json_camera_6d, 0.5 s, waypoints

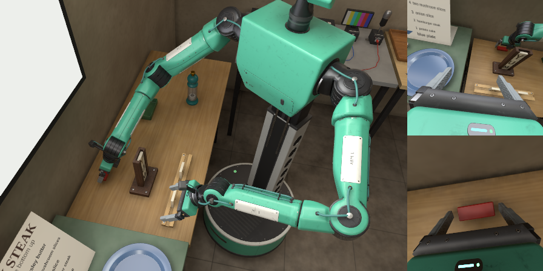R -452 156 1469, -42 53 74, 17 -76 63, 110. L -119 233 1112, -78 28 56, 19 -75 64, 110. Base. Camera 1281, 5 -64 -77
{"right": {"position": [-0.452, 0.156, 1.469], "rotation": [-0.892, -0.389, -0.231, 0.167, -0.756, 0.633], "gripper": 0.110}, "left": {"position": [-0.119, 0.233, 1.112], "rotation": [-0.597, -0.603, -0.529, 0.191, -0.747, 0.636], "gripper": 0.110}, "base": [0.000, 0.000, 0.000]}

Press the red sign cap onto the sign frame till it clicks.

{"right": {"position": [-0.452, 0.168, 1.483], "rotation": [-0.891, -0.390, -0.232, 0.165, -0.756, 0.633], "gripper": 0.110}, "left": {"position": [-0.119, 0.233, 1.112], "rotation": [-0.597, -0.603, -0.529, 0.192, -0.748, 0.636], "gripper": 0.110}, "base": [0.000, 0.000, 0.000]}
